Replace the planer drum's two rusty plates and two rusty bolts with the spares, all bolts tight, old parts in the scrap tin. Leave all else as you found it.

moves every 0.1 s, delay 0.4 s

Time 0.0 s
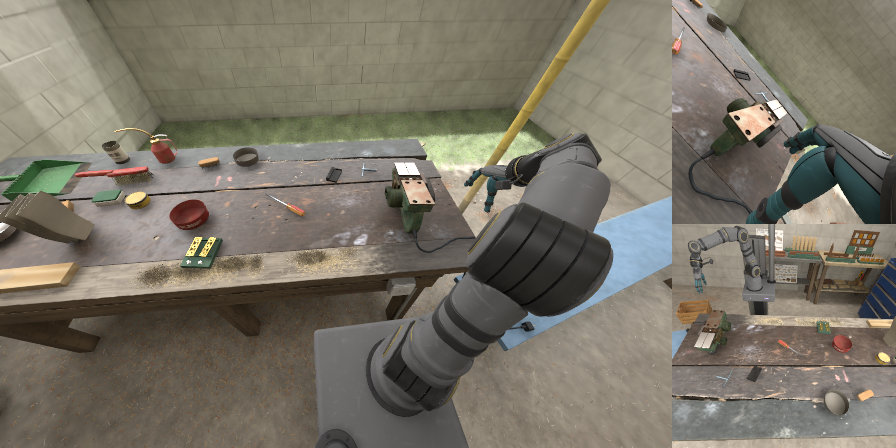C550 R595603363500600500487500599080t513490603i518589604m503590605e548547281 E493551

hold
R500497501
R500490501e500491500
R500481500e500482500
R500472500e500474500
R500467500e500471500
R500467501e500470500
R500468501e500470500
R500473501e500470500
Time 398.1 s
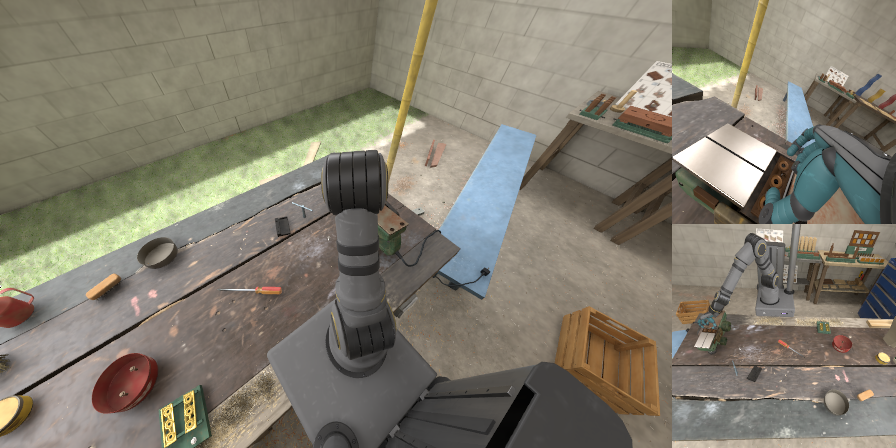C551 R529649400484595526584500555030t513510591i513569592m506537562e507553314 E462552

hold
hold
hold
Rt499502500i500497500
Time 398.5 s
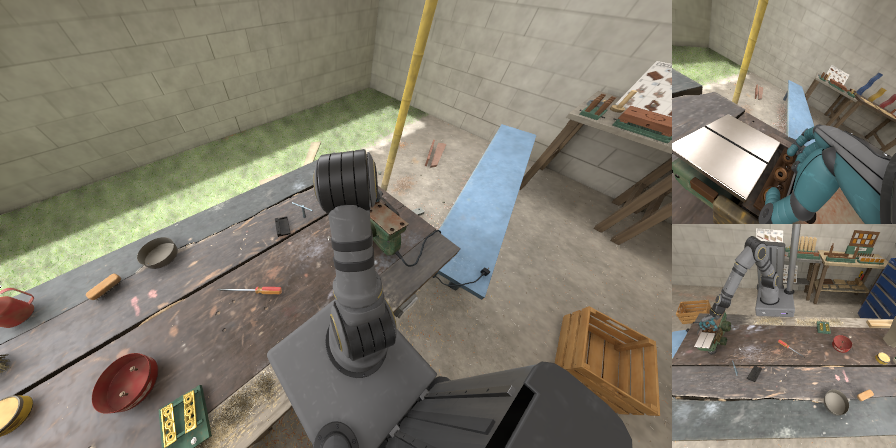C551 R530655400484595526584500555030t513510591i513569592m506537562e504556317 E462552

Rt500505500i501495500
hold
Rt499502500i500499500
R499502501t498504500i500496499m500500499
Rt499505499i501495498m500500497
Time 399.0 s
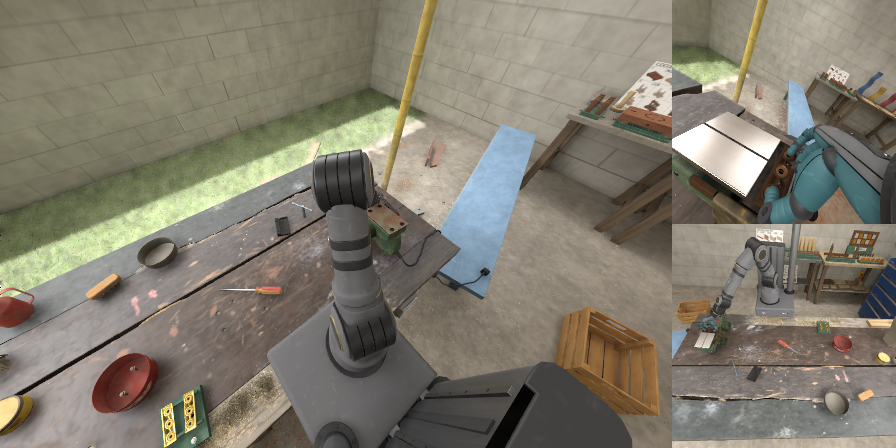C551 R530655400483595526584500555030t514510591i513569592m506537562e503556318 E462552

hold
Rt500506499i501494499m500500497
Rm500500497
hold
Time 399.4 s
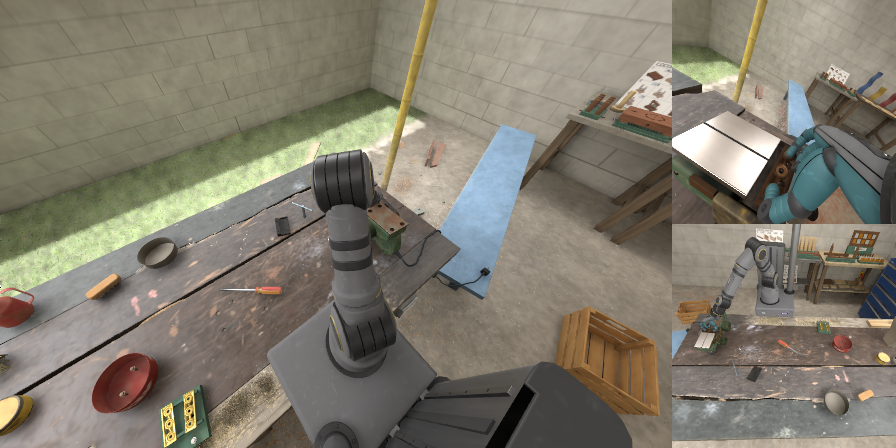C551 R530656400483595526584500555026t514513591i513566592m506537562e503556318 E462552

Rm500500497
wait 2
R500500501m500500498
R500499501
R500498501
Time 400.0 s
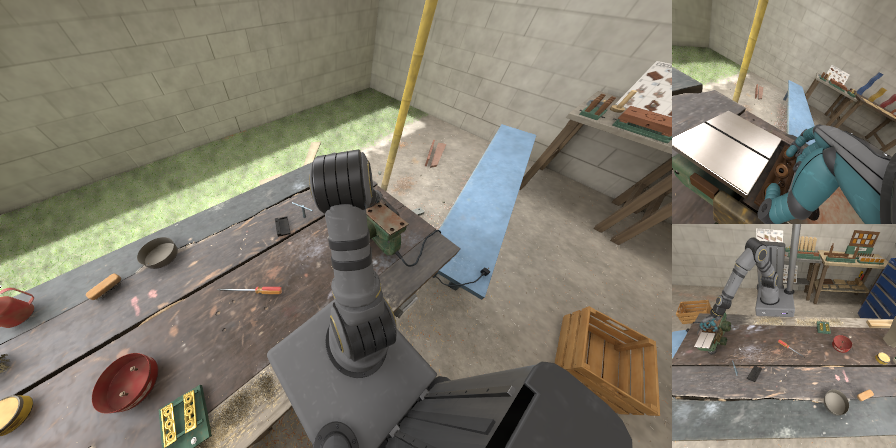C551 R530656400484595526584500555026t514513591i514567591m505537556e502557318 E462552

Rm500501498
R500497501
R499496501
R499496501
R499496502
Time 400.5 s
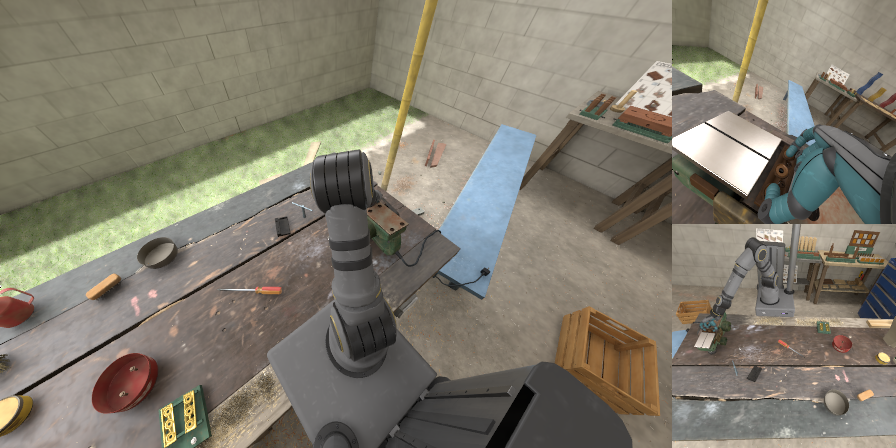C551 R530656400484595526584500555026t514513591i513566592m505537554e502557318 E462552

R499496502
R499496502
hold
hold
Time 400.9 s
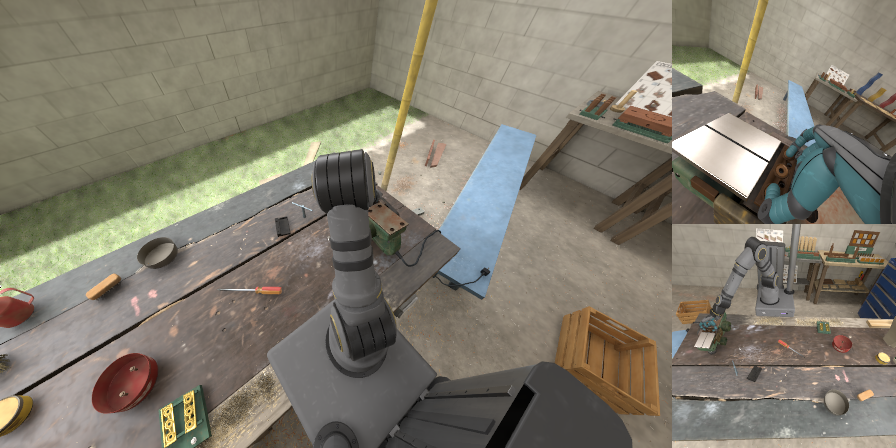C551 R530655400484595526584500555027t514513591i513566592m505538553e503556317 E462552

hold
hold
R499497501
R499494502
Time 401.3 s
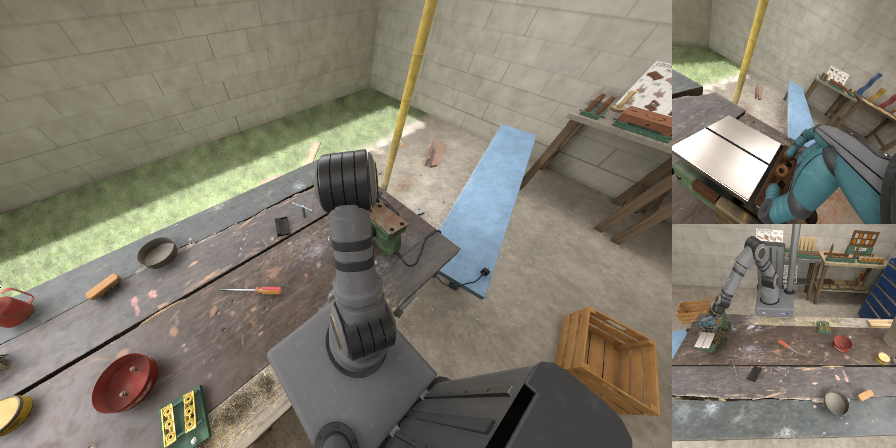C551 R529654400484595526584500555027t514513591i513566592m505538552e504556317 E462552

R499491503
R499490502
R499489502
R499489501
R499491501
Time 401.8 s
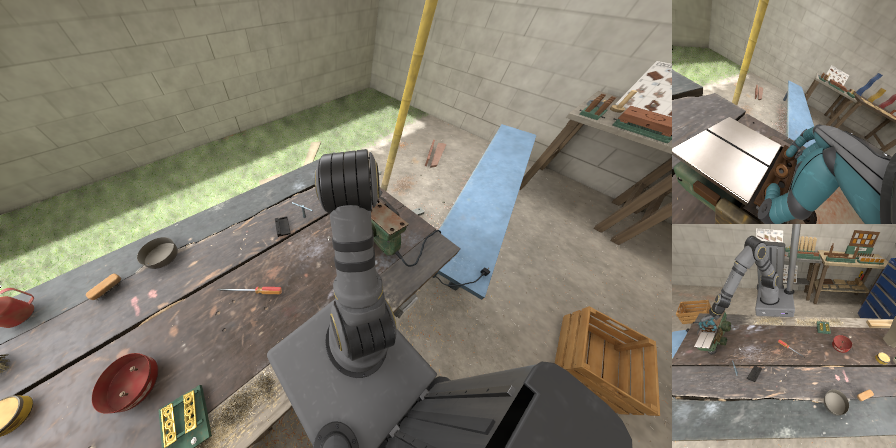C551 R529653400484595526584500555027t514513591i513566592m505538552e504555316 E462552

R499494501
hold
hold
hold
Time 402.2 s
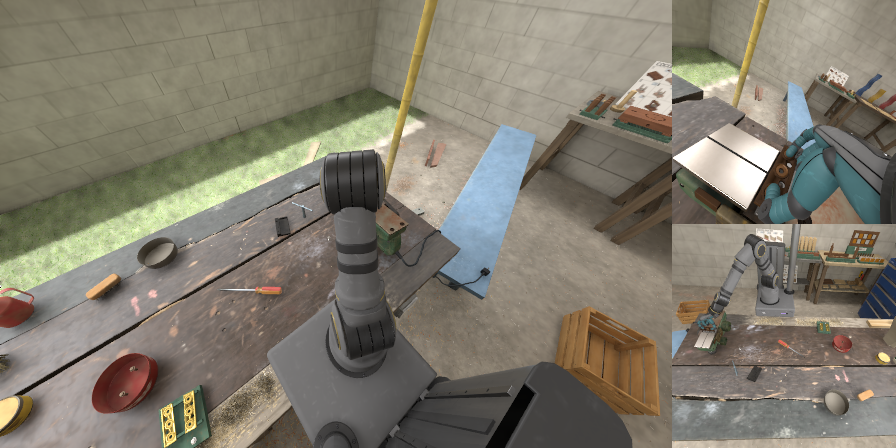C551 R529650401484595526584500555027t514513591i513566592m505538552e506554315 E462552

hold
R490492503501495501500
R477486505501488501500
R456484507502478501500
R437487507502470502500
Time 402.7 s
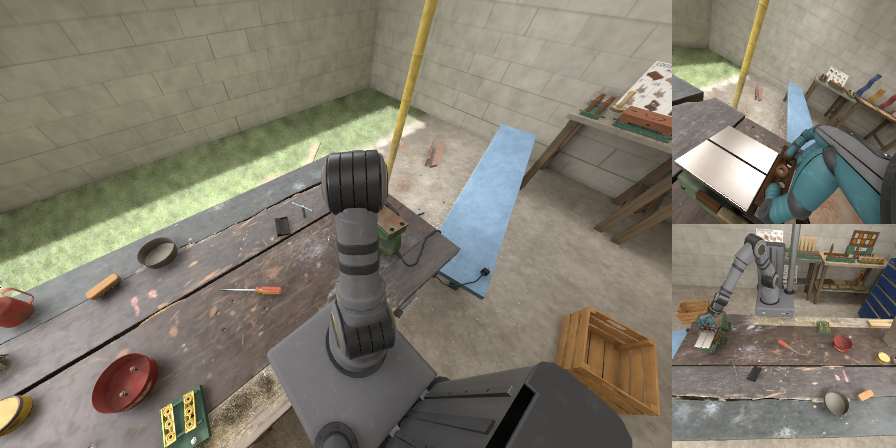C551 R529649401484595526584500555027t514513591i513566592m505538552e507554314 E462552

R422493505502465502500
R414497500502463502500t501506499i500494499
R411501494502463502500
R411504489501464503500
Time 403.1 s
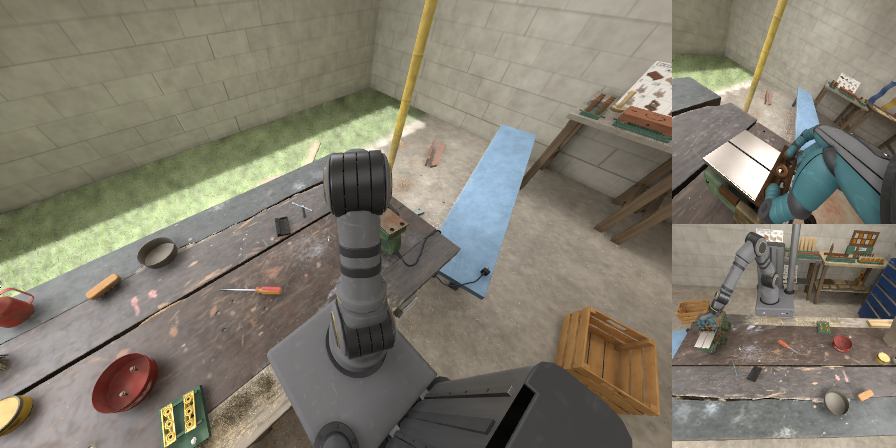C551 R521645402480595524576500565027t514513591i513566592m505538552e507552312 E462552

R411508484501466503500
R413510479500467503500
R413510474500467503500
R415511469500468502500
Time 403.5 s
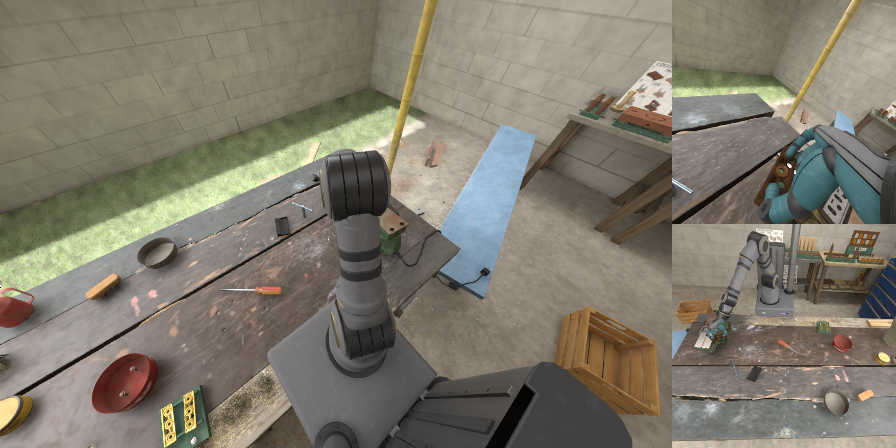C551 R496644402470594516546499589026t515513591i513566592m505538552e506551310 E462552

R417510464500469502500
R419511460500470502500e480505501
R422510455500470502500e480505500
R425511451499471502500e480506501
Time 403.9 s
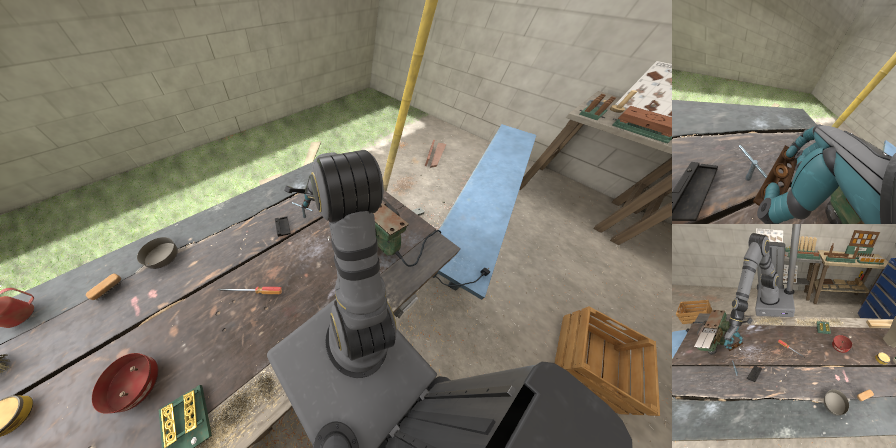C551 R469647395464593505513500599026t515513591i513566592m505538552e504552311 E462552

R428510447499471502500
R430510443499471502500
R433510439499471502500
R437510436499472501500
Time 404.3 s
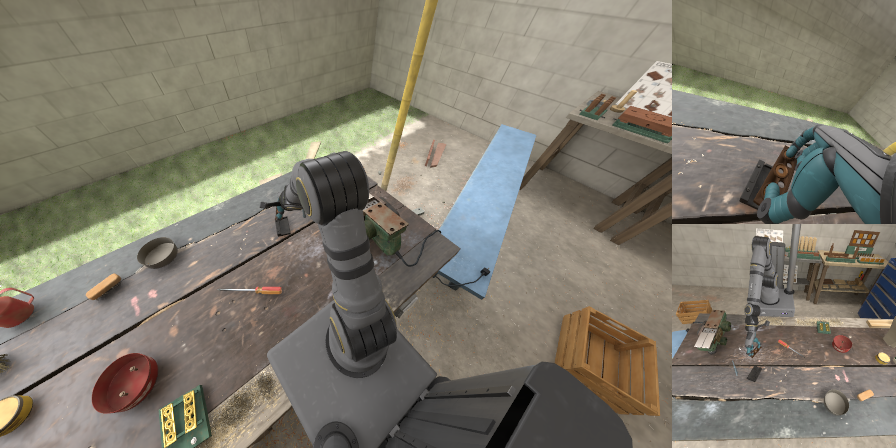C551 R445650383463593493482500598026t515513591i513566592m505538552e499554311 E462552

R441511432499472501500
R445510429499472501500
R449510426499472501500
R453510424499472501500e479508495
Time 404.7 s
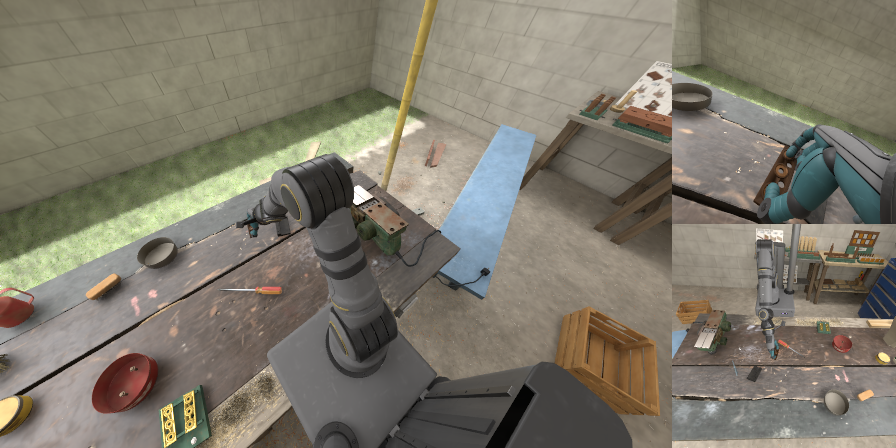C551 R424653365465592482453500588026t515513591i513566592m505538552e493555311 E462552

R458510421499472501500
R462510418499472501500
R467510417499473501500
R471510415498473501500
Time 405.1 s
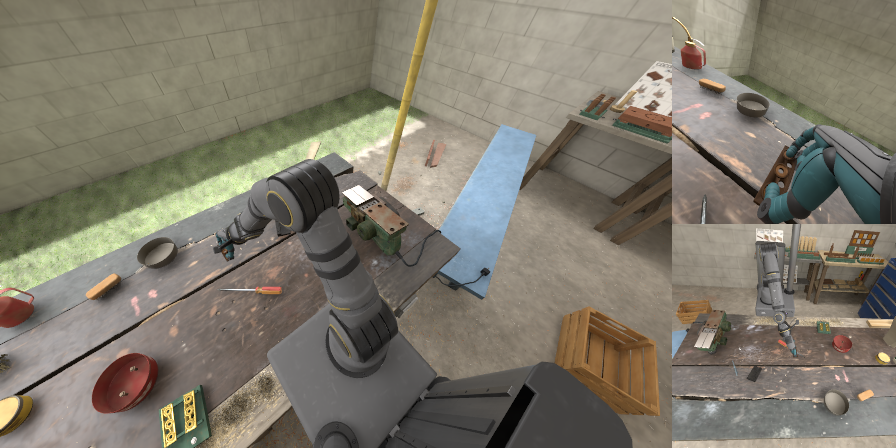C551 R407656343472592472430500571026t515513591i513566592m505538552e488557311 E462552

R476510414498473501500
R479510413498473501500
R475510416499474501500
R466509420499476501500
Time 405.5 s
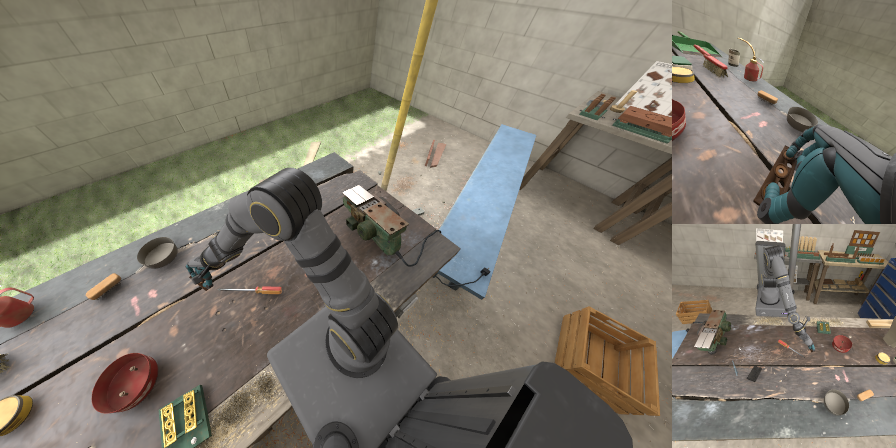C551 R396660318480591464412500548026t515513591i513566592m505538552e481560310 E462552

R454510428499480500500
R443511435499483500500
R438514442499486500500
R439518448500488500500
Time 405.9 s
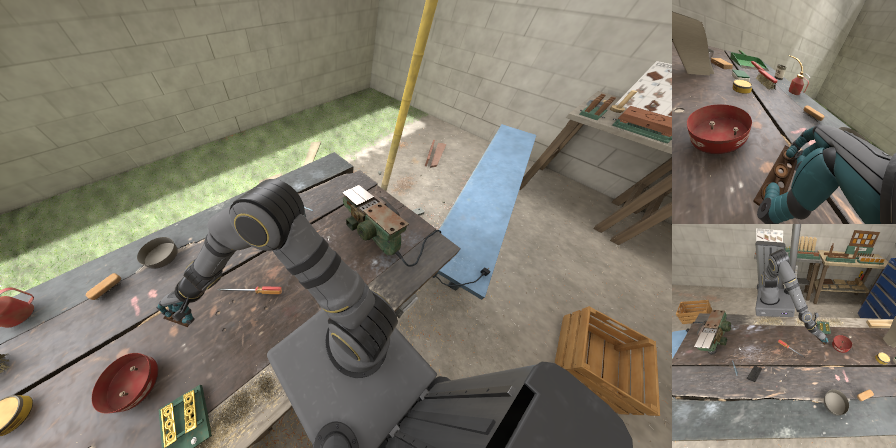C551 R389663292491591459402500522026t515513591i513566592m505538552e475564308 E462552

R449519457500491500500
R461517467501494501500
R475512479
hold
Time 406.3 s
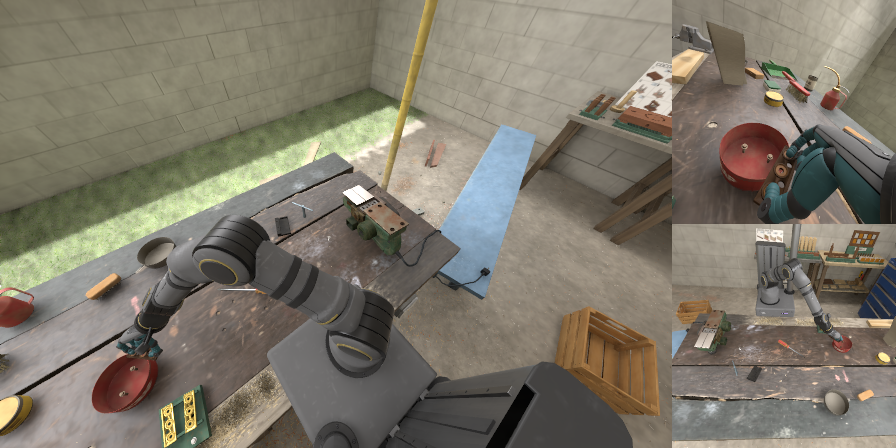C551 R373667272499590456400501504026t515513591i513566592m505538552e461573297 E462552

R494502497500500501500
hold
hold
hold
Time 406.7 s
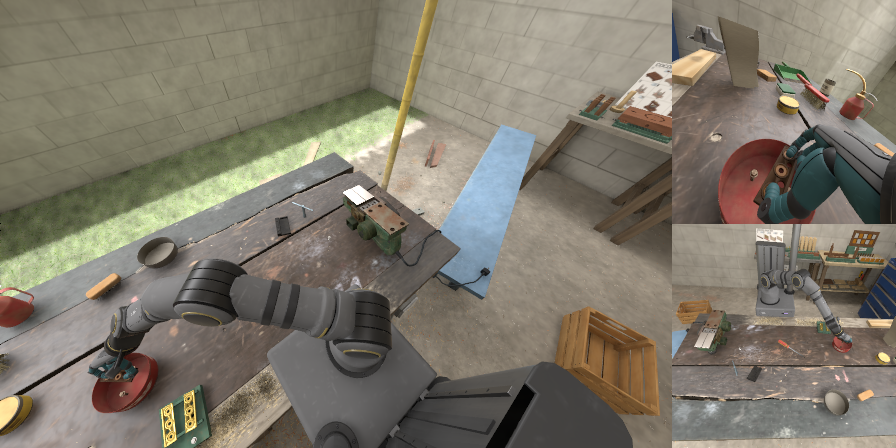C551 R362672262502590457400501497026t515513591i513566592m505538552e452586286 E462552

hold
hold
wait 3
R502499501
hold
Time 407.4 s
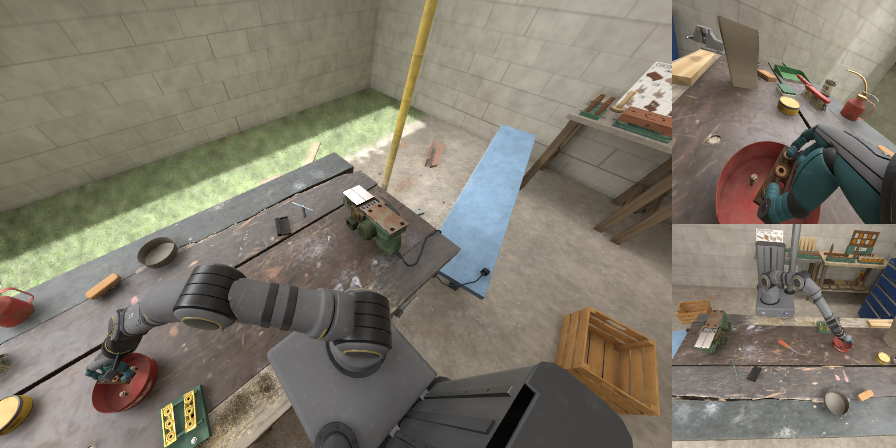C551 R361672261501590457400500497026t515513591i513566592m505538552e451588285 E462552

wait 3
R501511500
R501524500
R501533500
R501534501
R501525501
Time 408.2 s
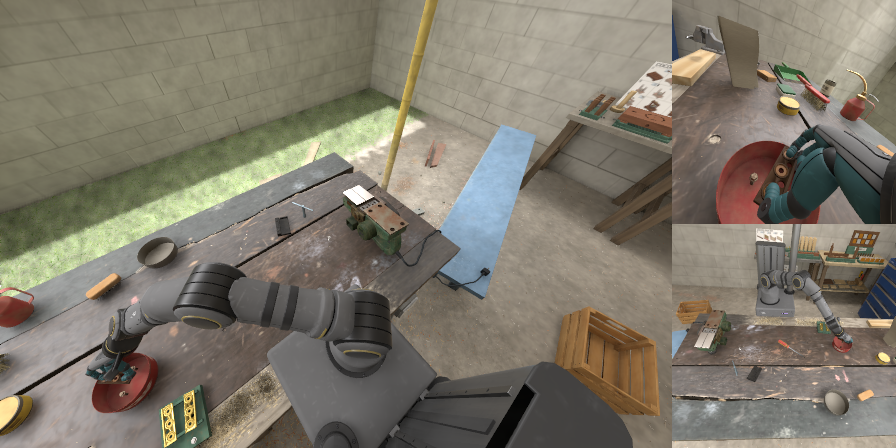C551 R361672261501590457400500497026t515513591i513566592m505538552e452587285 E462552

hold
hold
hold
hold
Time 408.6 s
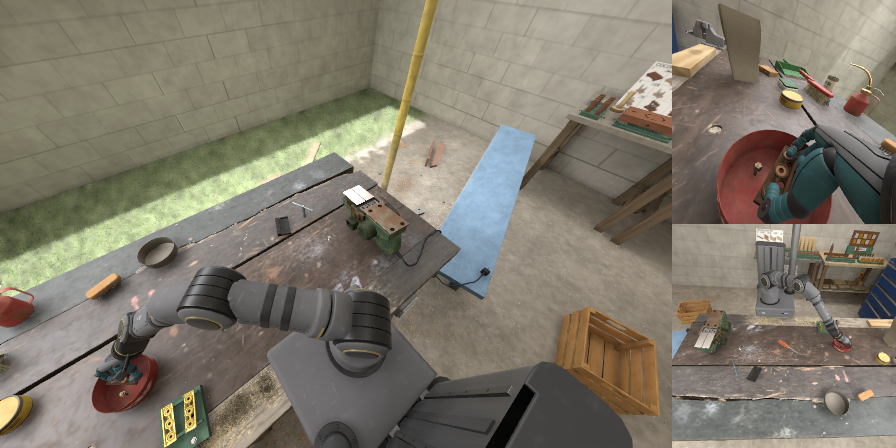C551 R361680261502590457400500497026t515513591i513566592m505538552e450593286 E462552

hold
R501500500
R501502500
R501504500
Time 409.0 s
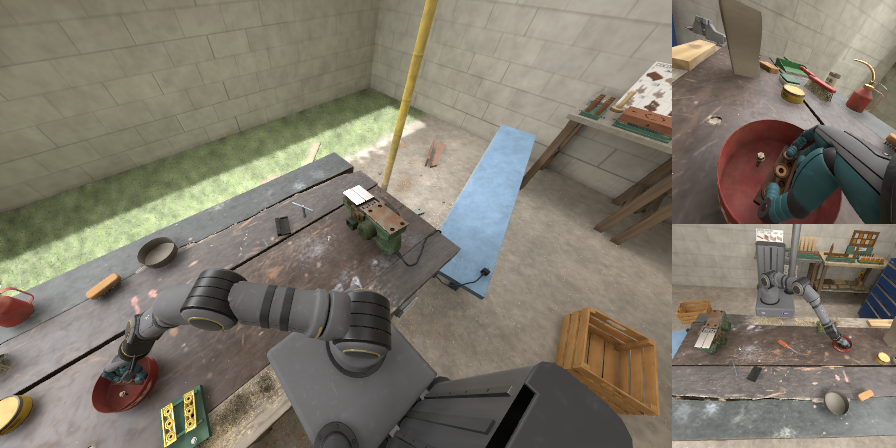C551 R361684261501590457400500497026t515513591i513566592m505538552e449596286 E462552

R500506501
R500506501
R501507501
R501506500
R501506500
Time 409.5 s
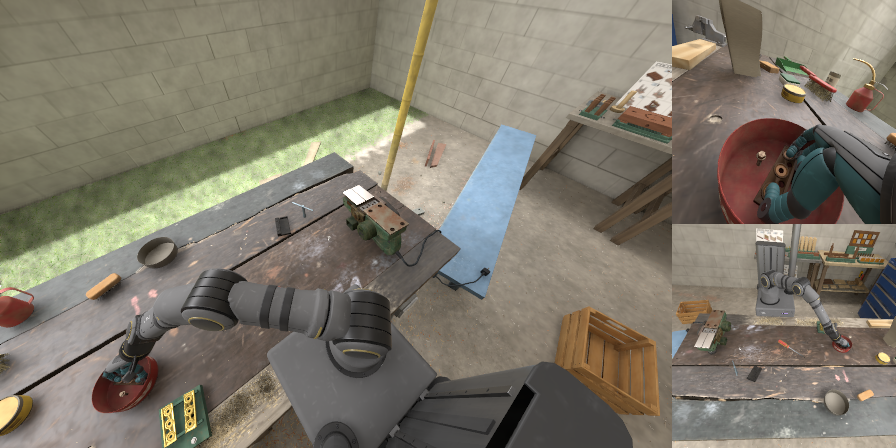C551 R361685261501590457400500497026t515513591i513566592m505538552e449596286 E462552

R500505501
hold
R501502501
R501499501
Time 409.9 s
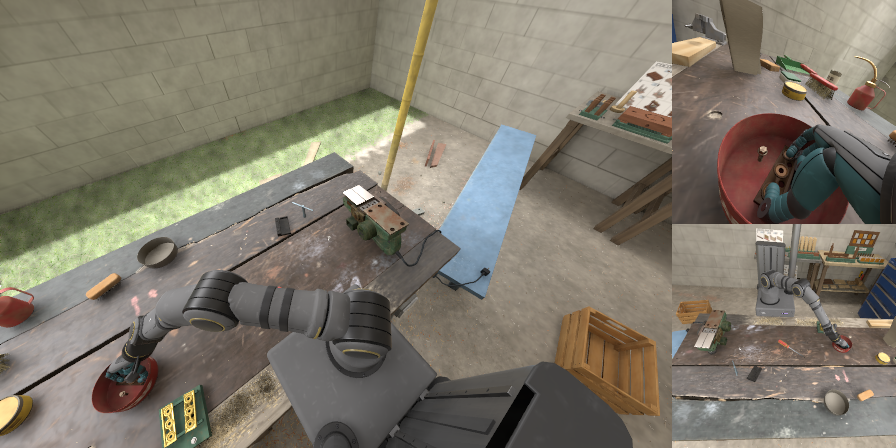C551 R361687261502590457400500497026t515513591i513566592m505538552e449598287 E462552

hold
hold
hold
hold
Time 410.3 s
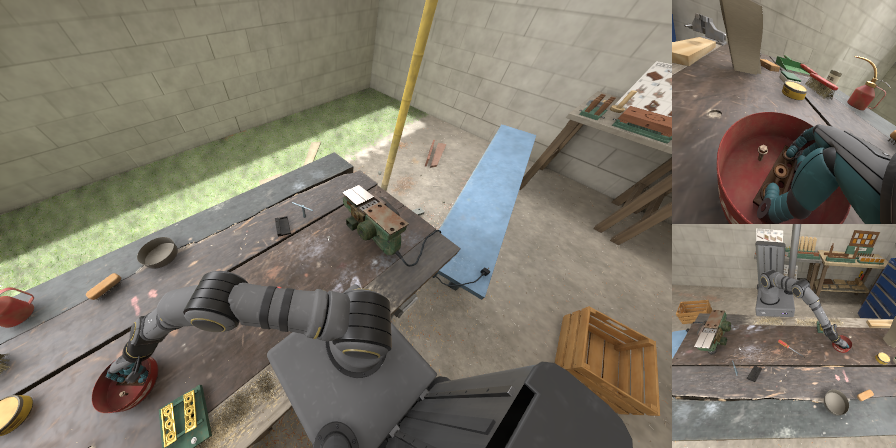C551 R361688261501590457400500497027t515513591i513566592m505538552e448599287 E462552

hold
R501499500508500500500
R501500499516500500500t499505499i500496499
R501500498523500500500t500502500i500499500
R501500498526500500500t500499500i500501500
R501500498527500500500t499499500
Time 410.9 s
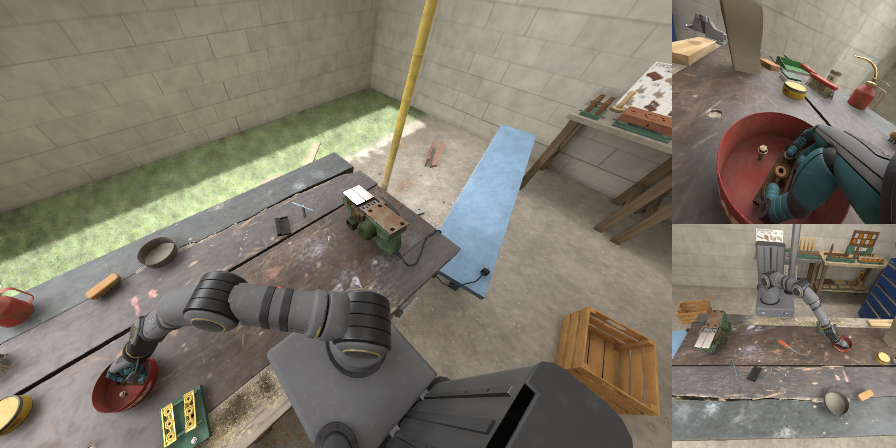C551 R361688261501590457400500497027t515513591i513566592m505538552e449599287 E462552

R501500498528500501500i500501501
R501501498528500501500
R501501498527500501500
R500499498521500501500t499498500i499502501
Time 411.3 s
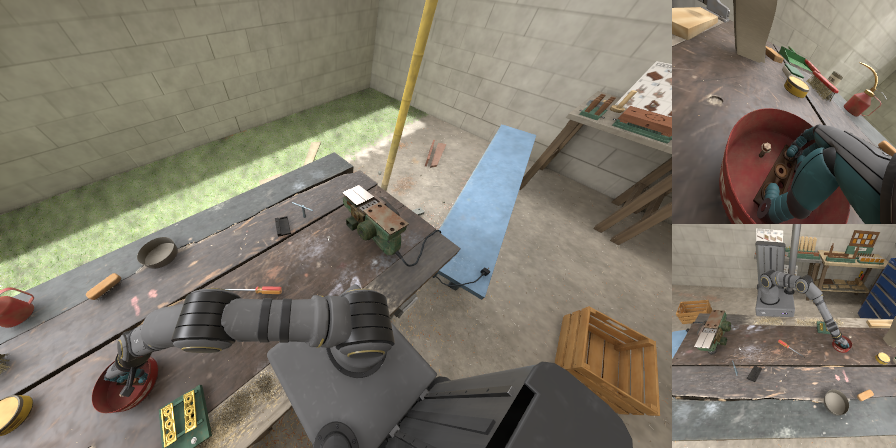C551 R361688262501597478400500497027t515513591i513566591m505538552e449596278 E462552

R500498499t499498501
R500497499i499502502
R500495500t501499500
R501492500
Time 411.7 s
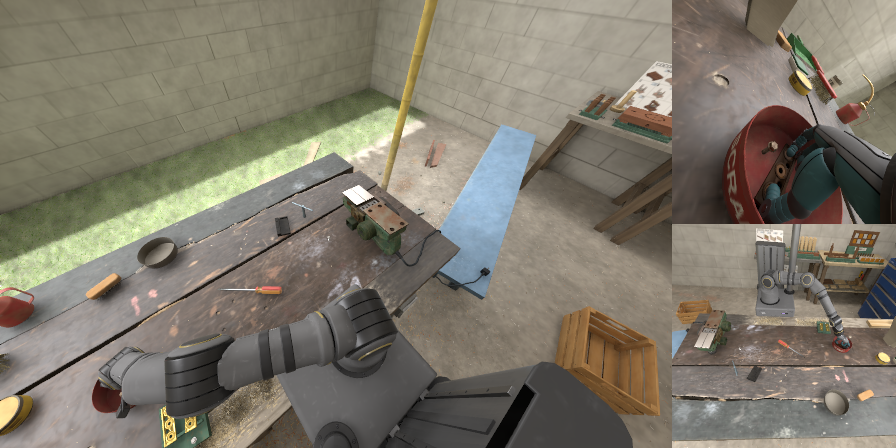C551 R361688262500600505400500497027t514512591i514567591m505538552e452597260 E462552

R501489501t501500500m500500501
R501486501i500499499m500499504
R501485501t499500500m500498506
Rm500498506
